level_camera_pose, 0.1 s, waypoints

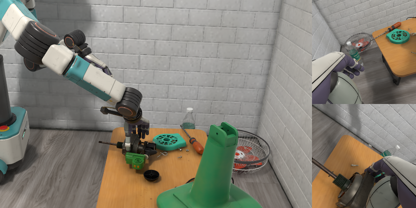R -62 620 1027, -2 100 -7, 23 7 97, 90, tips 14 -2 122, 21 103 119, 4 104 123, -13 100 120, -28 98 101. L -233 528 1351, 0 94 -34, -98 -6 -16, 88, tips 15 4 122, 21 -98 120, 4 -99 123, -13 -100 119, -28 -98 101. Camera 951, 2 41 91, 100 -4 0
R485655507498600493523507597090t500500500i500500500m500500500r500500500l500500500 L442632588500594466402494484088t500500500i500500500m500500500r500500500l500500500

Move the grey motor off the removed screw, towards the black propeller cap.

R484655507498600493523507597093t501495500i500501500m500497500r500501500l500501500 L442632588500594466401494484088t500499500r501499500l500501501
